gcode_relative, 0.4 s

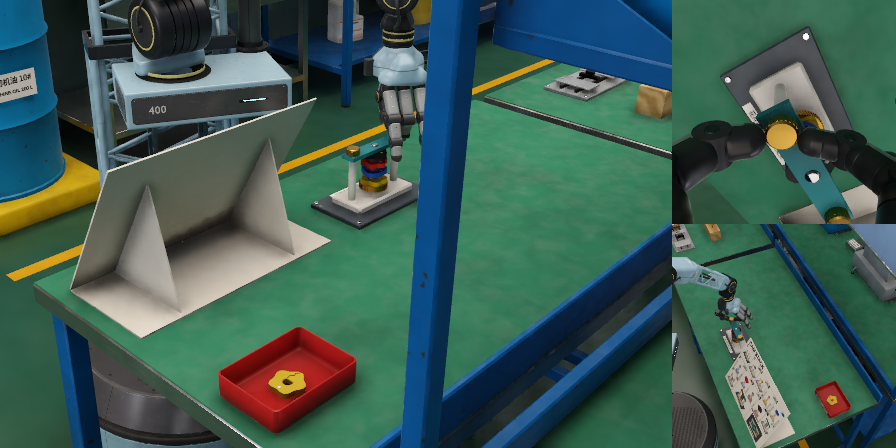R 431 362 980, 3 1 -100, 100 -7 3, 22, tips 0 -25 158, 30 95 177, 0 20 160, -30 95 176. Base. Camera 1905 -309 1640, -83 31 -47, 34 94 2

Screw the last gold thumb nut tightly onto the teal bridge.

G91 G1 X1.3 Y1.8 Z-0.8 A-0.3 B-0.4 C38.9 S30.0
M100 (thumb) 0.0 -2.1 0.1
M100 (index) 0.0 15.1 -8.1
M100 (middle) 0.0 3.0 0.1
M100 (ring) 0.0 15.4 -7.9
